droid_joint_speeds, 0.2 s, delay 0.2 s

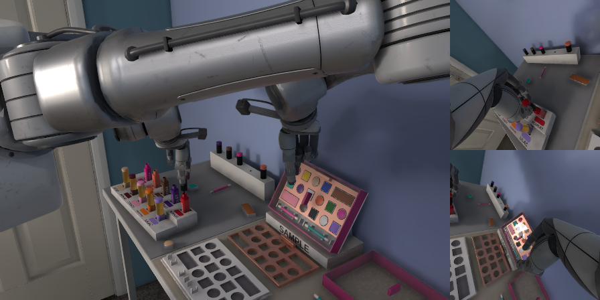R joints 86 86 -93 122 -110 41 -137, 524 -260 250, 0 0 -100, 92 39 -1, 14, tips 15 30 134, 16 72 136, 7 47 80, -11 43 71. L joints 80 32 -100 130 54 -107 163, 494 64 140, 2 0 -100, -72 -69 -1, 11, tips 16 -37 134, 25 -65 135, 6 -64 135, -11 -47 60. Torso joints 791. Camera -79 -683 614, 64 66 -39, 71 -71 -3

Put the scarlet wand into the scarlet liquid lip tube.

[0.00, 0.00, 0.00, 0.00, 0.00, 0.00, 0.00, 0.87, 0.000, 0.000, 0.000, 0.000, 0.000, 0.000, 0.000, 0.000, 0.000, 0.000, 0.000, 0.000, -0.04, -0.02, -0.04, -0.05, -0.06, 0.03, -0.01, 1.00, 0.000, 0.000, 0.000, 0.000, 0.000, 0.000, 0.000, 0.000, 0.000, 0.000, 0.000, 0.000, 0.000]
